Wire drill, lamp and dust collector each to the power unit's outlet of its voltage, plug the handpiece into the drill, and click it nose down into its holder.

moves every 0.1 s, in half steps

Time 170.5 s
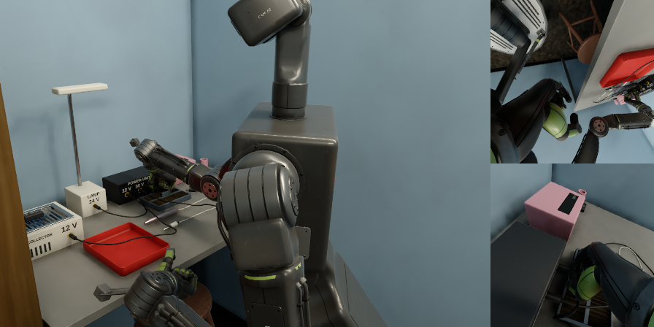C519 R423649594471595514569510571000t517539606i519556607m506544568r490541559l478540555e482612526 L461629451507480598485403481014t517473606i517433607m507456574r490459566l478461559e516635359

Rt500489501i498510500r500498508
Rt500491501i498508501m500499504r500499507l501499503
Rt500497501i499502501m500500502r500500505
Rl500500501
R504496499t500497500i500503500
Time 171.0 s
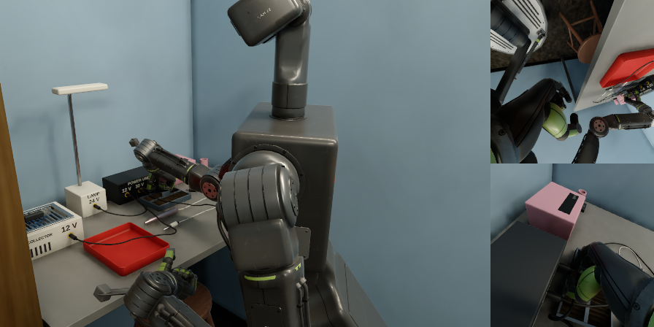C519 R422649593472595514569510571009t518530607i517565608m506543574r490539567l479539559e481612526 L461629451507480598485403481014t517473606i517433607m507456574r490459566l478461559e516635359

R502492500r500501502
R502484501r500501501
R502474501
R505462503r500500499
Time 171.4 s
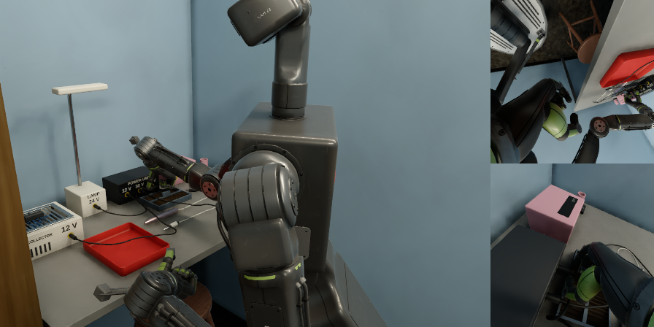C519 R423647594472595514569510571014t518526607i517568608m506543574r490540569l479539560e481612527 L461629451507480598485403481014t517473606i517433607m507456574r490459566l478461559e516635359

R510452506500498502500r500500498
R519448510502494501500
R530452513504488501500
R541458515504482501500r500500499
